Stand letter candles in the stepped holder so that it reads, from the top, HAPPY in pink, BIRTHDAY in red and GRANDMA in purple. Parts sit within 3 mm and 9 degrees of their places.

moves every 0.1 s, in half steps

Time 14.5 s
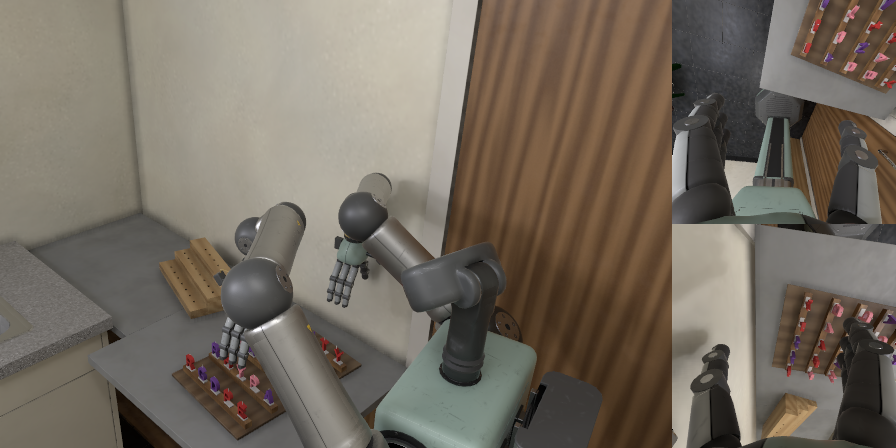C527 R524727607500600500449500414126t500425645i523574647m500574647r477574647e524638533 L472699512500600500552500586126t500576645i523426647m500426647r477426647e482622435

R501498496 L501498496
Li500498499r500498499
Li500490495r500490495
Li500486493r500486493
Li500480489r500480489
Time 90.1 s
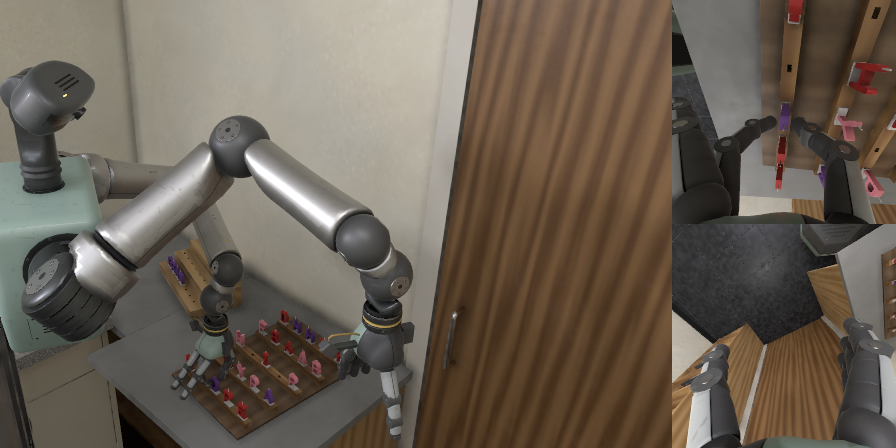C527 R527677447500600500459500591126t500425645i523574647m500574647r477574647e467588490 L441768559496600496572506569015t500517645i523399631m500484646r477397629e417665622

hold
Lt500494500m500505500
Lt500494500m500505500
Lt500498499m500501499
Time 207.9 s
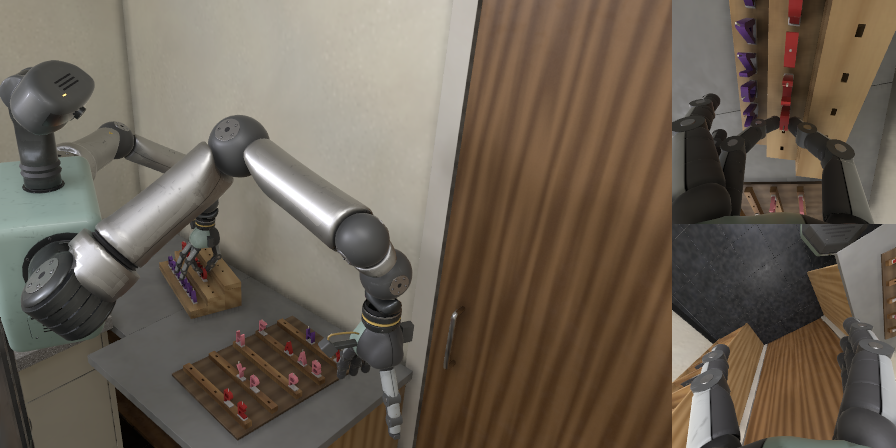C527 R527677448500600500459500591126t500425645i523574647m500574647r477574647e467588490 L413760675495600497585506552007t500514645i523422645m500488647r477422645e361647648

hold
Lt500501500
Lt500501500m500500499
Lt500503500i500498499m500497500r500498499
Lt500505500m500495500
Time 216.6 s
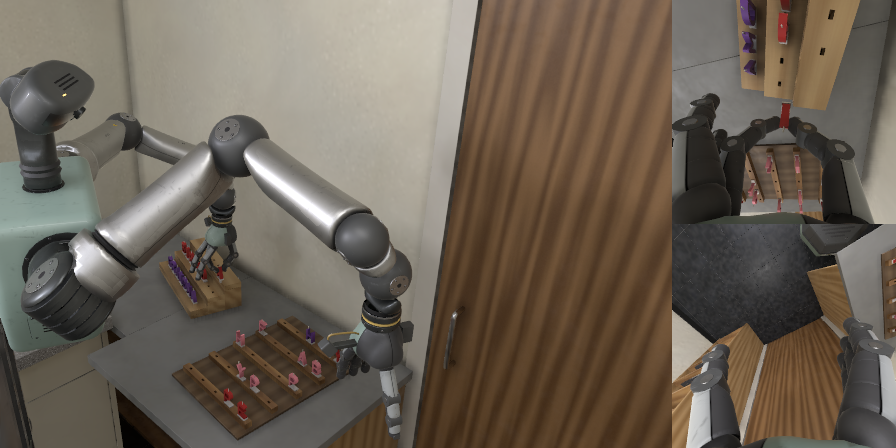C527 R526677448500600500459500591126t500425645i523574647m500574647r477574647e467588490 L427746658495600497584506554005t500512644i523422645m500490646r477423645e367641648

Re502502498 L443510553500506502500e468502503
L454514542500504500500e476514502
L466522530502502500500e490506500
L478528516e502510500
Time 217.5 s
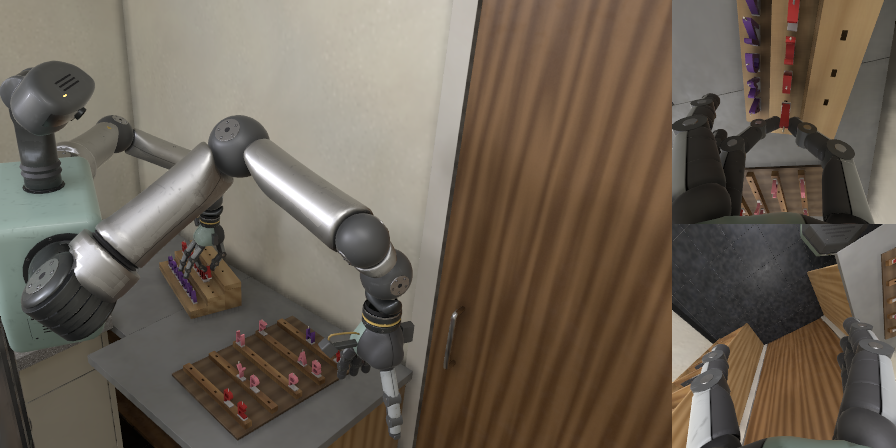C527 R527677448500600500459500591126t500425645i523574647m500574647r477574647e467588490 L418753667495600497585506552005t500512644i523422645m500490646r477423645e361643649

L498498498500502500500
hold
L499498496
hold
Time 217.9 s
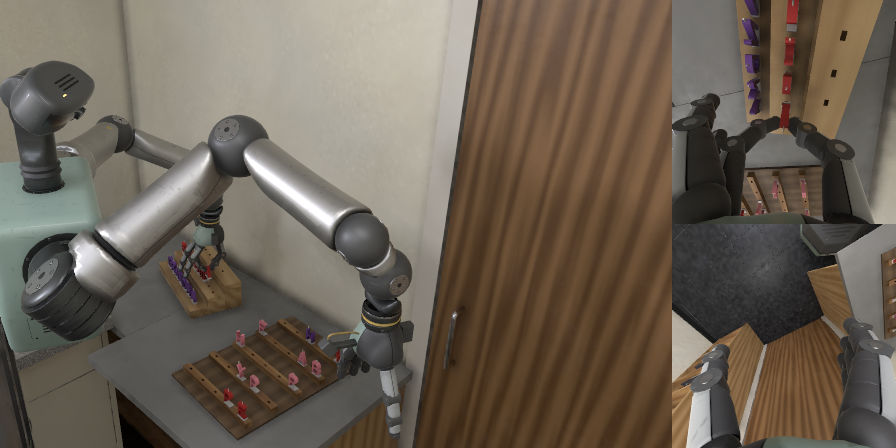C527 R527677448500600500459500591126t500425645i523574647m500574647r477574647e467588490 L418753667495600497586506551005t500512644i523422645m500490646r477423645e361643649

hold
hold
hold
hold
L499496496
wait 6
L499500496500498500500
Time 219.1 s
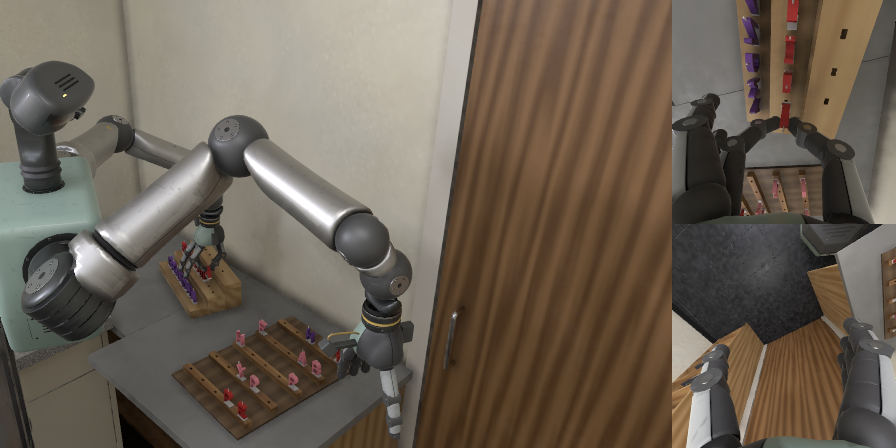C527 R527677448500600500459500591126t500425645i523574647m500574647r477574647e467588490 L418753667495600497586506551005t500512644i523422645m500490646r477423645e361643649

L499504496
L499508496500498500500
L497508496500496500500
L497508496
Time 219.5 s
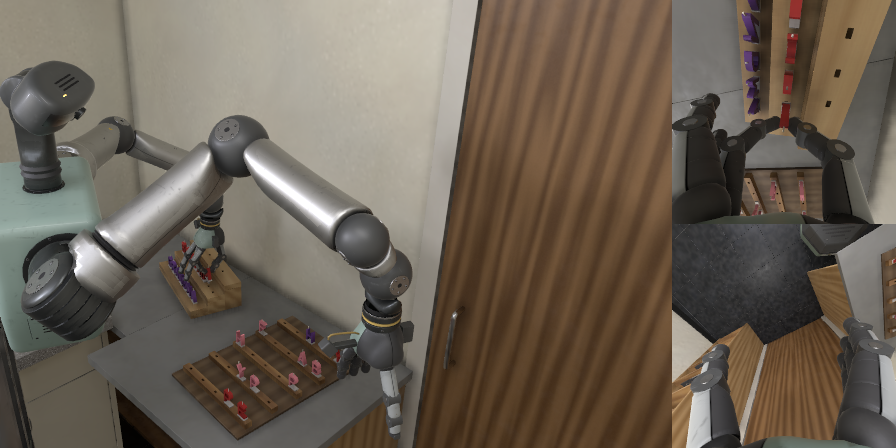C527 R527677448500600500459500591126t500425645i523574647m500574647r477574647e467588490 L418755667495600497585506553005t500512644i523422645m500490646r477423645e362644649

L497508496
L497506496500500502500
L500504498
L500504498500500500500
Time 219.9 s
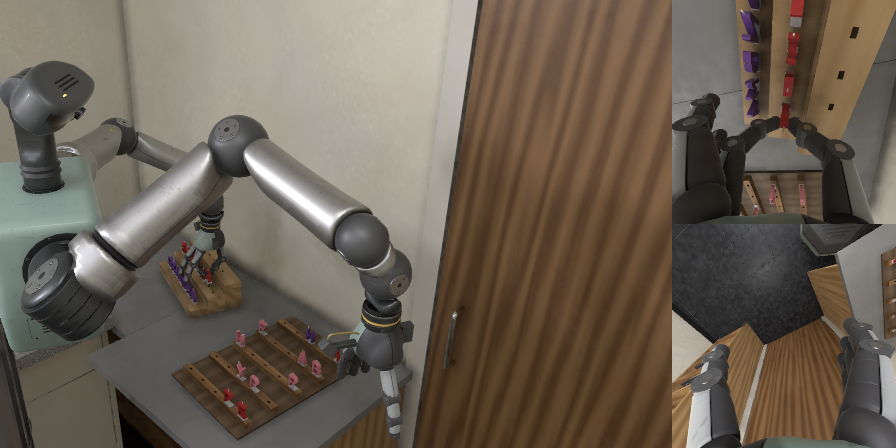C527 R527677448500600500459500591126t500425645i523574647m500574647r477574647e466588490 L418757667494600497584507553005t500512644i523422645m500490646r477423645e363645649

L499502496
L499504496
L498506498
L498506498
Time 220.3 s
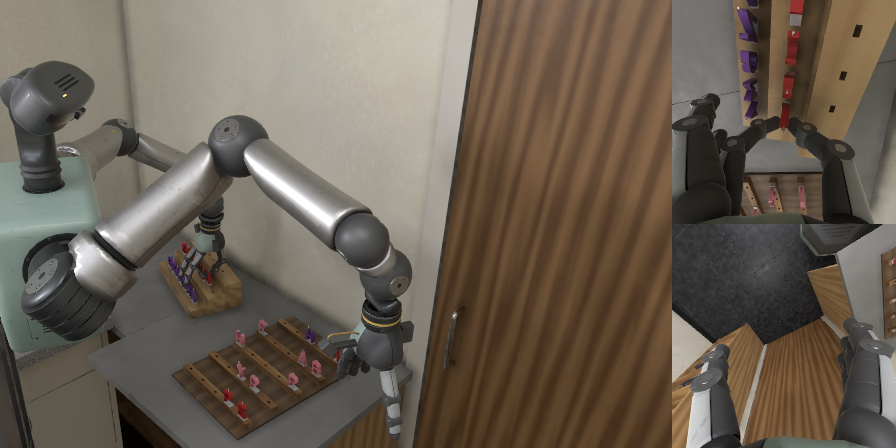C527 R526677448500600500459500591126t500425645i523574647m500574647r477574647e466588490 L418758667494600497584507553005t500512644i523422645m500490646r477423645e363645649

L499506496
L499506496
L498506498
L498504498
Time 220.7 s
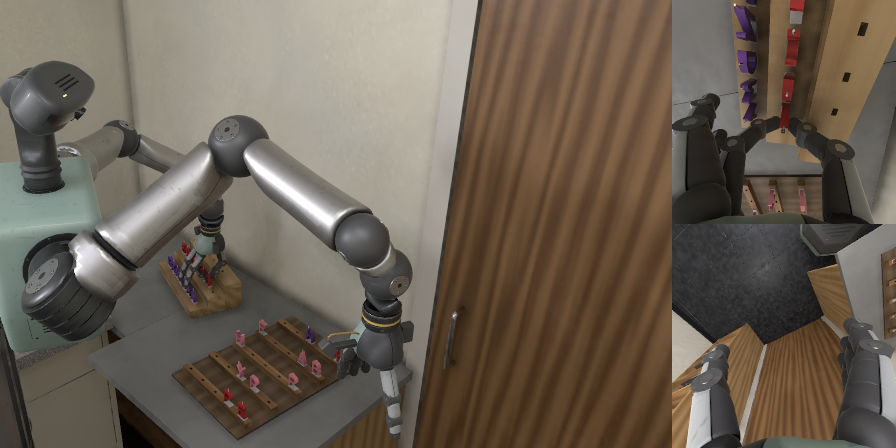C527 R527677448500600500459500591126t500425645i523574647m500574647r477574647e467588490 L418760667494600497584507553005t500512644i523422645m500490646r477423645e364646648

L499502496
L499500496
hold
hold
Lt500495498m500507497
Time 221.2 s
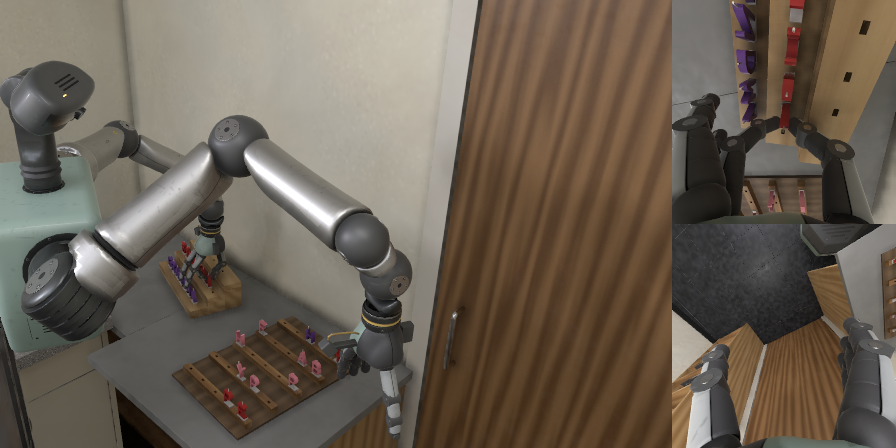C527 R527677448500600500459500591126t500425645i523574647m500574647r477574647e467588490 L418761667494600497584507553005t500512644i523422645m500490646r477423645e364646648

Lt500499500m500501500
Lt500501500m500499500
hold
Lt500501500m500500499
Lt500502500i500498499m500499500r500498499
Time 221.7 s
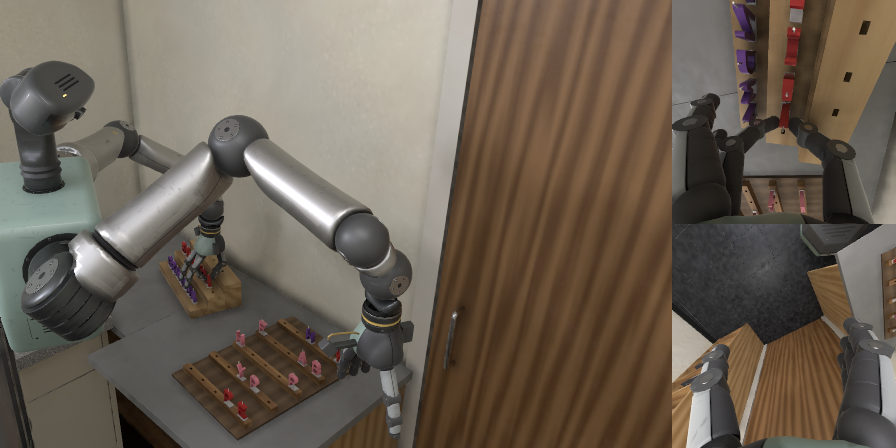C527 R527677448500600500459500591126t500425645i523574647m500574647r477574647e467588490 L418761667494600497584507553008t500514645i523422645m500488646r477423645e364646648

Lt500505500m500496500
Lm500496500
Lt500503500i500493496r500493497
Li500487492r500485492
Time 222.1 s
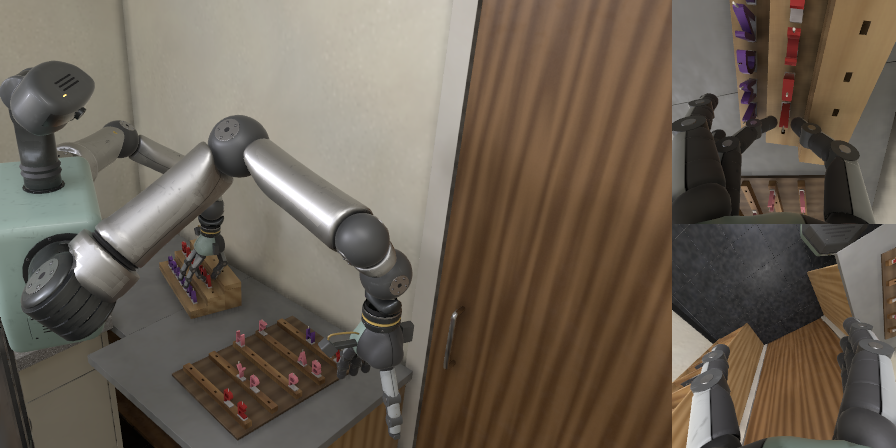C527 R527677448500600500459500591126t500425645i523574647m500574647r477574647e467588490 L418761667494600497584507553015t500517645i523420644m500484646r477420644e364646648

L500490498i500488493
L502476498t500501500
L509462491i500493496r500494495
L523456478498498498500i500492495r500493495
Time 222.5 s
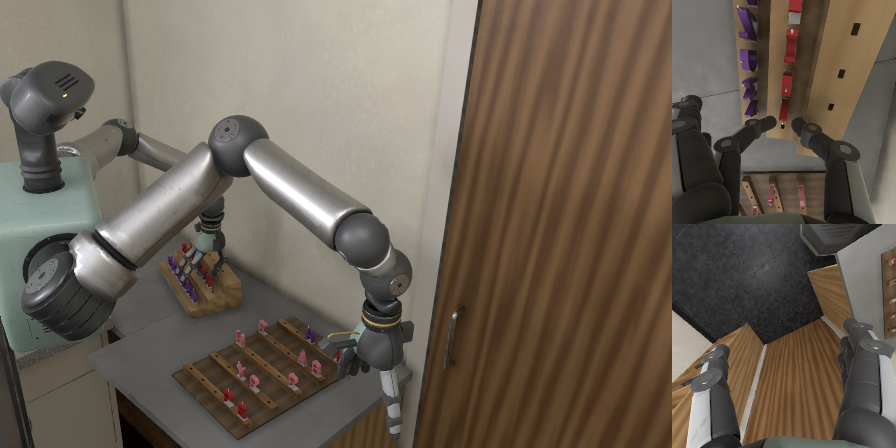C527 R527677448500600500459500591126t500425645i523574647m500574647r477574647e467588490 L419756666494600497584506553017t500518645i523407637m500484646r477407636e363645649

L543462465495496497500i500492494r500492494
L561470452493496495500i500495495r500494495
L572480444493496495500i500497497r500497497
L582490439491496495500i500496496
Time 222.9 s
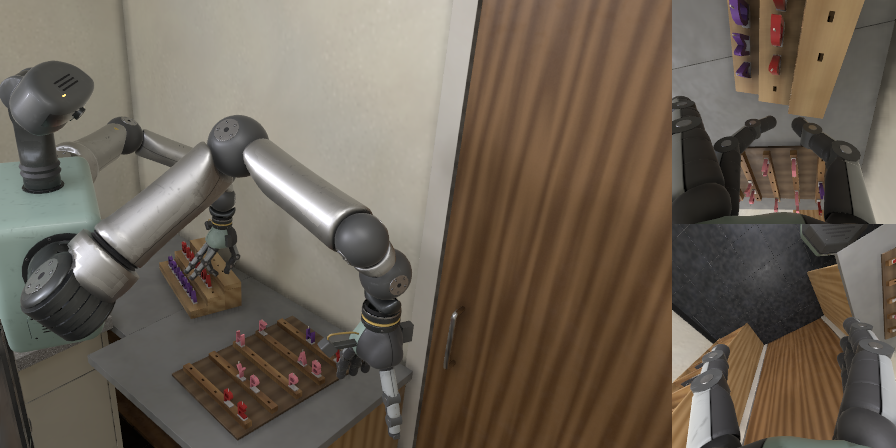C527 R526677448500600500459500591126t500425645i523574647m500574647r477574647e467588490 L432750657498600492583506555017t500518645i523402633m500484646r477400632e369644648

L582498439491496495500i500498498r500496496
L582500439493494493500r500496496
L580502439493494493500e560508483
L580506439491496493500i500495495e568512479
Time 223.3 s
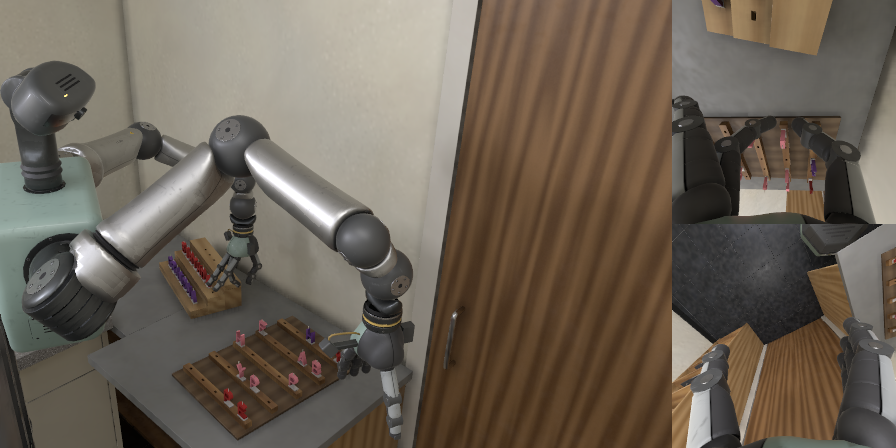C527 R527677448500600500459500591126t500425645i523574647m500574647r477574647e466588490 L450750644502599486581506558017t500518645i523403634m500484646r477401633e382646645

L583506437491496493500e569514475
L581508437493494493500e567514474
L580508439493494491500r500496496e565518474
L580508439493496491500e560522469
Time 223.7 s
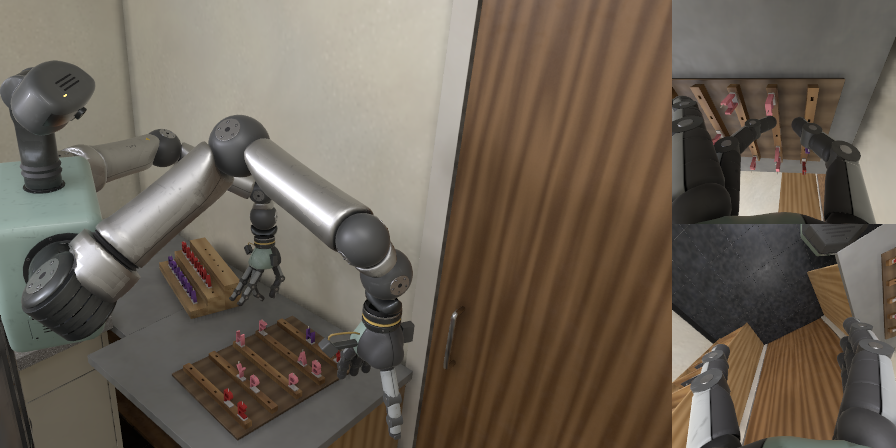C527 R527677448500600500459500591126t500425645i523574647m500574647r477574647e466588490 L469752630508598480579506561017t500518645i523402633m500484646r477402633e396649640

L580508439493496493500
L580506439493494493500
L580506439493494493500r500496496
L580508439493494491500
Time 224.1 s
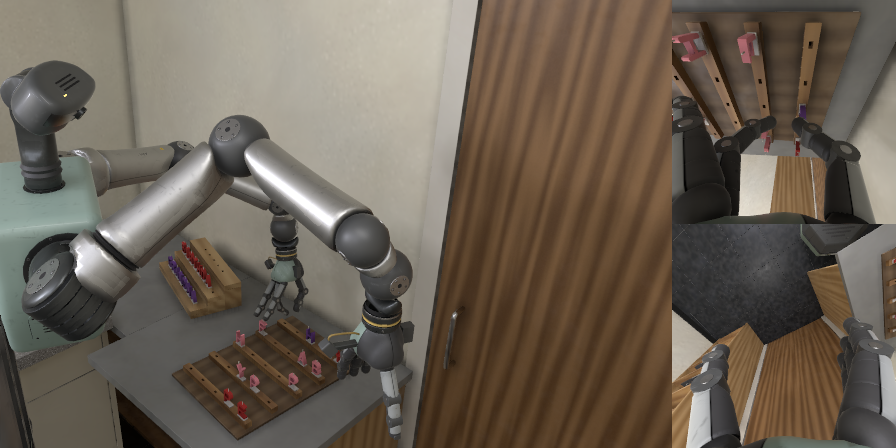C527 R527677448500600500459500591126t500425645i523574647m500574647r477574647e466588490 L487754617513596474577506563017t500518645i523402633m500484646r477402633e409654632

L580510439493494491500
L578510439493496493500
L574510442493496493500r500496496
L565510449495496493500
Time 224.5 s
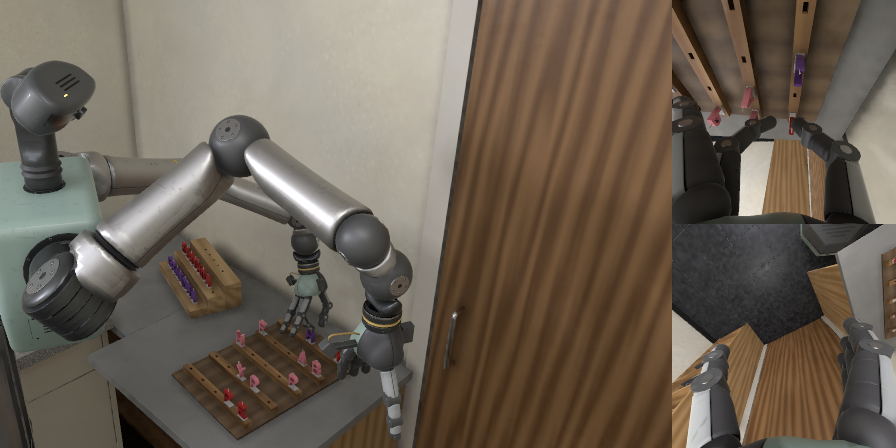C527 R527677447500600500459500591126t500425645i523574647m500574647r477574647e466588490 L505757604519593469575506566017t500518645i523402633m500484646r477402633e422659619

L554510455497496492500
L545510463497496494500
L534510472497496496500r500496496
L522512483497498496500
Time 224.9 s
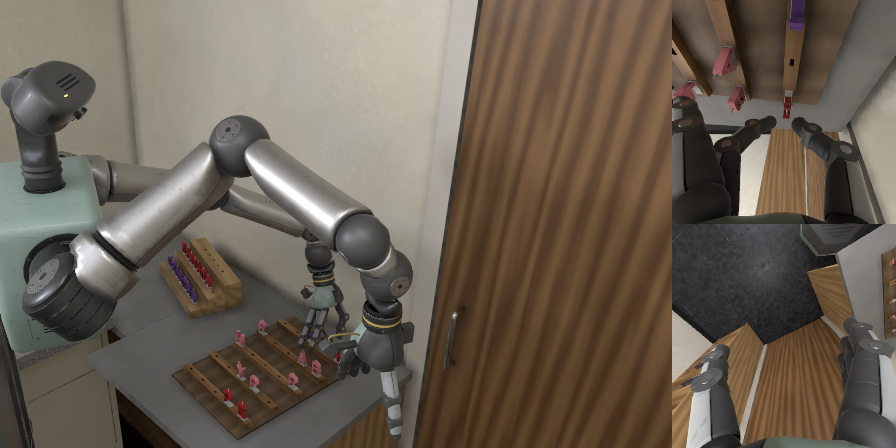C527 R527677447500600500459500591126t500425645i523574647m500574647r477574647e466588490 L516759596523592467574506567017t500518645i523402633m500484646r477402633e430662606

L509510491
L499504496
L496498499r500496496
hold
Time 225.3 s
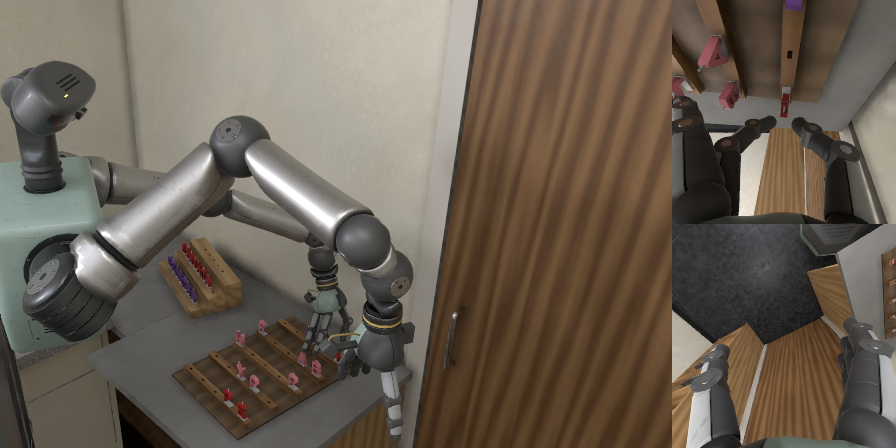C527 R527677447500600500459500591126t500425645i523574647m500574647r477574647e466588490 L518761595524591467574505568017t500518645i523402633m500484646r477403634e432664603

hold
hold
Lr500496497
L492496499
L490496500
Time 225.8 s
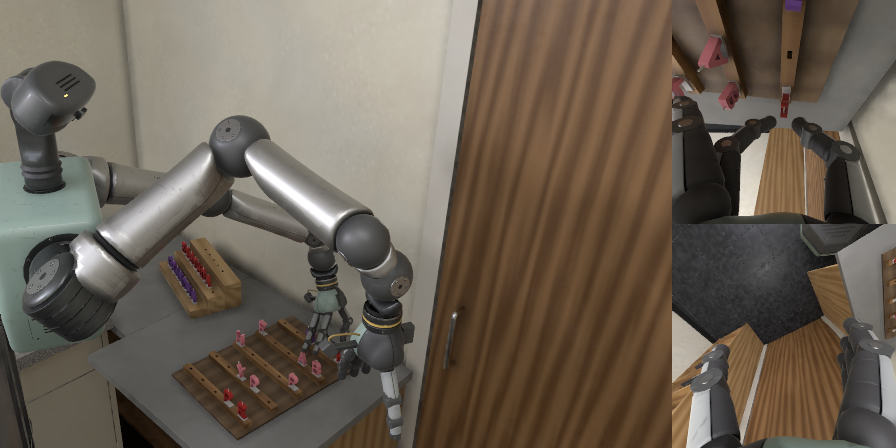C527 R527677447500600500459500591126t500425645i523574647m500574647r477574647e466588490 L518761595524591467574505568017t500518645i523402633m500484646r477402633e432664603

Lr500496496
L494498499
Lr500496497
hold
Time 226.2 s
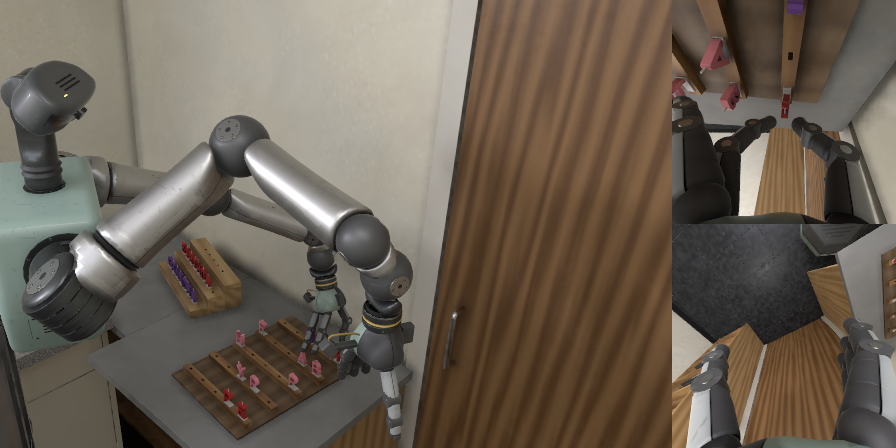C527 R527677447500600500459500591126t500425645i523574647m500574647r477574647e466588490 L518761595524591467574505568017t500518645i523402633m500484646r477401632e431664604

hold
Lr500499499
hold
hold
L494504499
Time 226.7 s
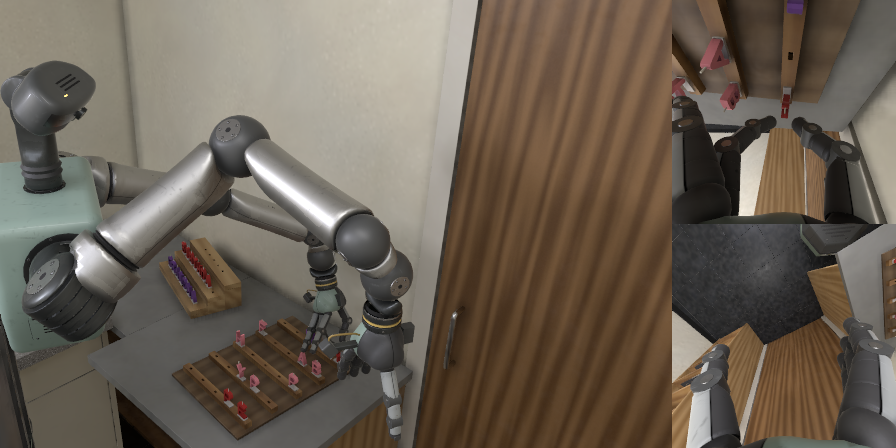C527 R527677447500600500459500591126t500425645i523574647m500574647r477574647e466588490 L518761595524591467574505568017t500518645i523402633m500484646r477398629e431664604

L493510497
L493516497
L493518497
L494518499
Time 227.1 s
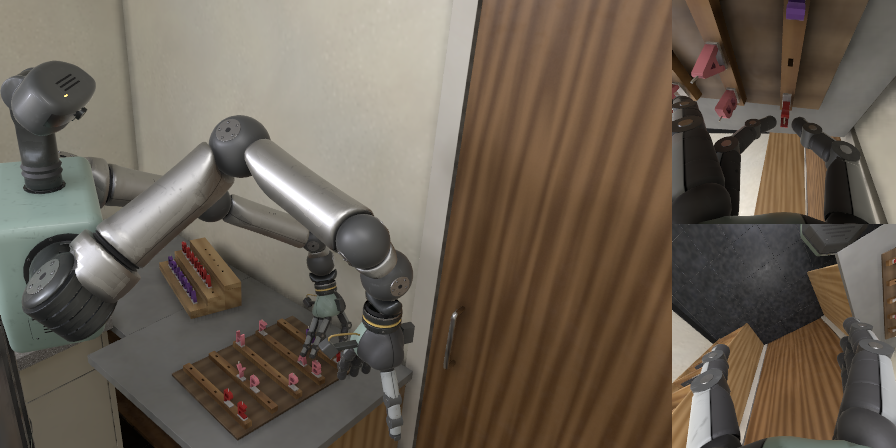C527 R527677447500600500459500591126t500425645i523574647m500574647r477574647e466588490 L517765595524591467574505568017t500518645i523402633m500484646r477398629e432666600

L494514499
L494510499
L493506497
hold
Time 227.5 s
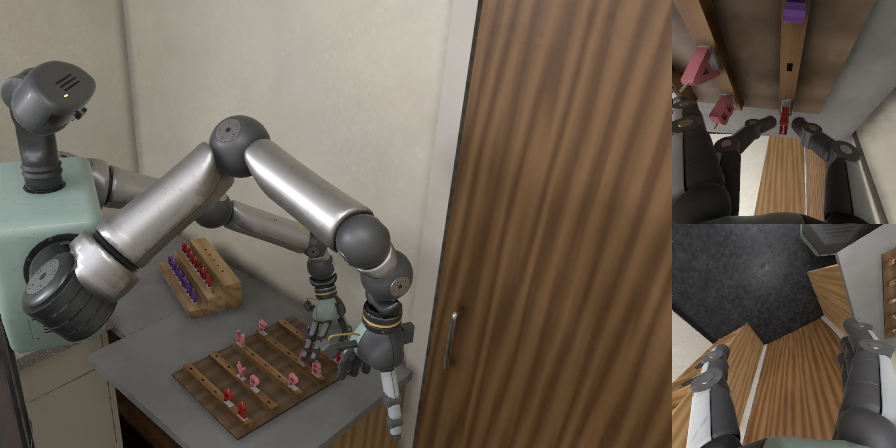C527 R527677447500600500459500591126t500425645i523574647m500574647r477574647e466588490 L518768594524591467574505567017t500518645i523402633m500484646r477398629e433668597

hold
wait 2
L492496499
hold
L492496499
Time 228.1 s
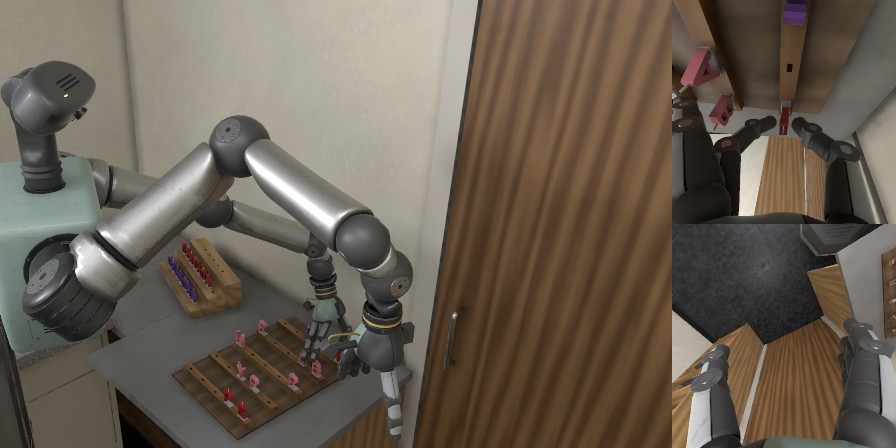C527 R527677447500600500459500591126t500425645i523574647m500574647r477574647e466588490 L518768595524591467574505567017t500518645i523402633m500484646r477398629e433668597

L492496499
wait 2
Lt500499500m500501500
Lt500496500m500504500
hold
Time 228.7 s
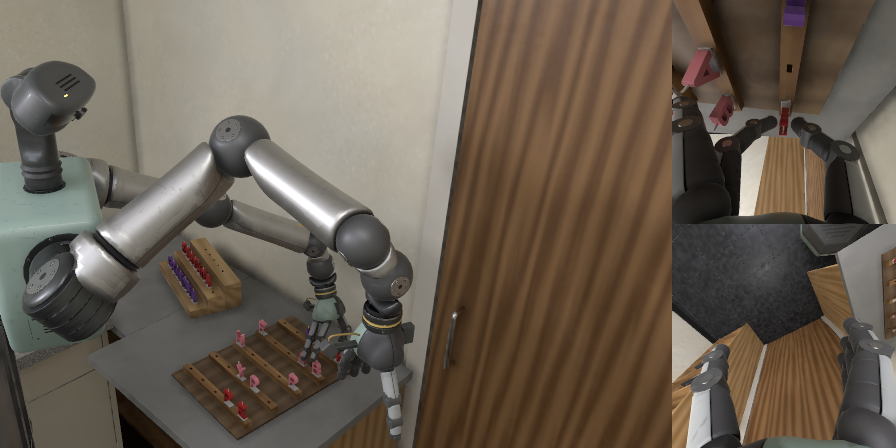C527 R527677447500600500459500591126t500425645i523574647m500574647r477574647e466588490 L518768595524591467574505567014t500517645i523402633m500485646r477398629e433668597

Lt500496500m500505500
Lt500496500m500505500
Lt500496500m500505500
Lt500499500m500501500
